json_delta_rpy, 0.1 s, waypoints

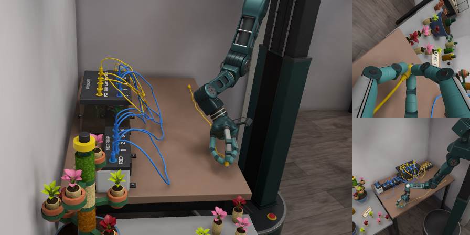R 437 388 840, 33 78 -53, 90 -10 42, 9, tips 0 -15 152, 7 4 150, -13 7 152. Base. Camera 1144 1231 1529, -45 -77 -45, -88 47 8

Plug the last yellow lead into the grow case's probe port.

{"arm": {"position": {"x": 19.6, "y": -109.6, "z": 97.5}, "rotation": {"roll": 1.2, "pitch": 3.5, "yaw": -19.6}, "grip": 0.00, "thumb": {"thumb_x": 0.0, "thumb_y": 9.8, "thumb_z": -5.2}, "index": {"index_x": -6.5, "index_y": -3.4, "index_z": -4.7}, "middle": {"middle_x": 12.1, "middle_y": -7.1, "middle_z": -7.2}}, "base": {"forward": -0.3, "left": 0.0, "turn_left": 0.0}}
